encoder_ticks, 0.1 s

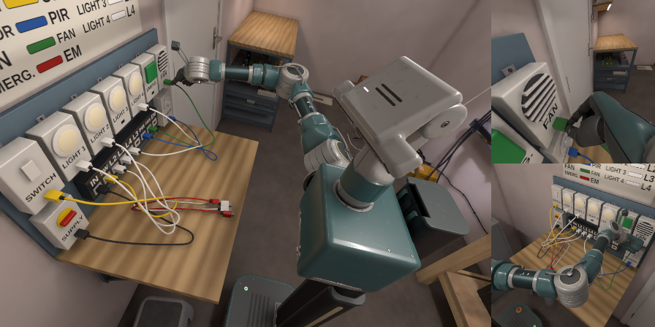R joints 118 68 -120 83 -132 65 -47, 650 -539 252, 70 -1 -71, -2 -100 0, 0, tips 14 41 123, 16 56 126, 6 43 69, -10 41 61, -21 40 55. Torso joints 696. Base. Camera 253 313 738, 3 -71 -71, -97 -19 15
3386,2822,684,2995,545,2784,1512,0,14,41,123,16,56,126,6,43,69,-10,41,61,-21,40,55,696,0,0,2048

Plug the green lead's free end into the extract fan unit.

3385,2829,687,2999,542,2770,1507,0,15,45,122,18,44,123,6,43,69,-10,40,61,-21,40,55,696,0,0,2049
